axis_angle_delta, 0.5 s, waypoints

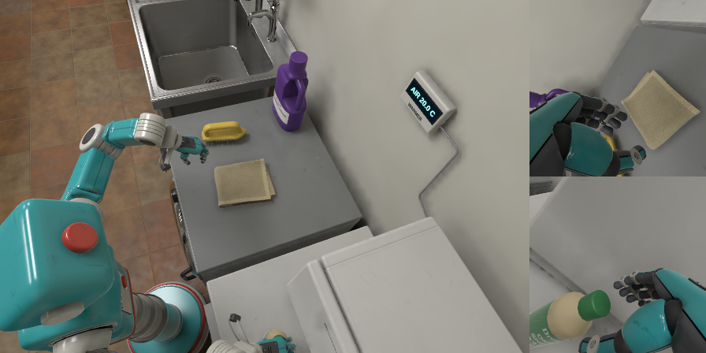R 375 -218 180, 17 -3 -98, 97 -20 17, 52, tips 10 -1 82, 14 62 83, 2 62 83, -8 62 81, -19 62 71. L 320 255 226, -1 0 -100, -100 7 1, 27, tips 10 -12 82, 14 -49 83, 3 -49 82, -8 -49 80, -19 -51 72. Camera 301 -180 906, 23 43 -87, 94 -34 8

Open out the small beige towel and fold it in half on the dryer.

right position: -5.2 9.2 5.6; rotation: 0.03 0.41 0.91 10.2; gripper: 5.2; thumb: 0.0 0.0 0.0; index: 0.0 0.1 0.0; middle: 0.0 0.0 0.0; ring: 0.0 0.0 0.0; little: 0.0 -0.1 0.0
left position: 8.7 -2.5 -8.2; rotation: 0.00 -0.05 -1.00 8.2; gripper: 2.7; thumb: 0.0 0.0 0.0; index: 0.0 0.0 0.0; middle: 0.0 -0.1 0.0; little: 0.0 0.0 0.0
